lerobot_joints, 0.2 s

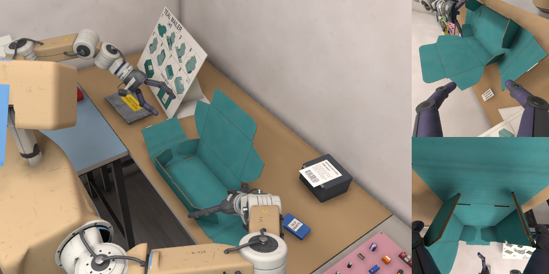R joints 95 37 -115 88 -24 27 -24, 463 -103 41, 5 74 -67, -100 6 0, 126, tips 0 -101 127, 0 101 129. L joints 92 64 -79 105 -47 16 82, 496 229 189, 43 -68 -59, -32 50 -81, 92, tips 0 54 146, 0 -54 147. Torso joints 420. Base. Camera -59 -659 1019, 47 56 -68, 78 -62 3
{"right_j1.pos": 94.8, "right_j2.pos": 37.1, "right_j3.pos": -114.8, "right_j4.pos": 88.3, "right_j5.pos": -23.7, "right_j6.pos": 26.8, "right_j7.pos": -23.6, "right_grip.pos": 100, "right_thumb_x.pos": 0.0, "right_thumb_y.pos": -100.8, "right_thumb_z.pos": 126.7, "right_index_x.pos": 0.0, "right_index_y.pos": 101.2, "right_index_z.pos": 129.3, "left_j1.pos": 92.1, "left_j2.pos": 64.2, "left_j3.pos": -79.0, "left_j4.pos": 104.9, "left_j5.pos": -47.2, "left_j6.pos": 15.6, "left_j7.pos": 81.6, "left_grip.pos": 73, "left_thumb_x.pos": 0.0, "left_thumb_y.pos": 54.4, "left_thumb_z.pos": 145.9, "left_index_x.pos": 0.0, "left_index_y.pos": -53.8, "left_index_z.pos": 146.6, "t1.pos": 420.0, "forward.pos": 0.0, "left.pos": 0.0, "turn_left.pos": 0.0}

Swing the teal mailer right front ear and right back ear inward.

{"right_j1.pos": 94.8, "right_j2.pos": 37.2, "right_j3.pos": -114.9, "right_j4.pos": 88.2, "right_j5.pos": -23.6, "right_j6.pos": 26.9, "right_j7.pos": -23.7, "right_grip.pos": 100, "right_thumb_x.pos": 0.0, "right_thumb_y.pos": -102.8, "right_thumb_z.pos": 124.7, "right_index_x.pos": 0.0, "right_index_y.pos": 104.2, "right_index_z.pos": 126.3, "left_j1.pos": 92.1, "left_j2.pos": 64.1, "left_j3.pos": -79.0, "left_j4.pos": 105.0, "left_j5.pos": -47.2, "left_j6.pos": 15.4, "left_j7.pos": 81.7, "left_grip.pos": 73, "left_thumb_x.pos": 0.0, "left_thumb_y.pos": 55.2, "left_thumb_z.pos": 145.5, "left_index_x.pos": 0.0, "left_index_y.pos": -54.2, "left_index_z.pos": 146.5, "t1.pos": 420.0, "forward.pos": 0.0, "left.pos": 0.0, "turn_left.pos": 0.0}
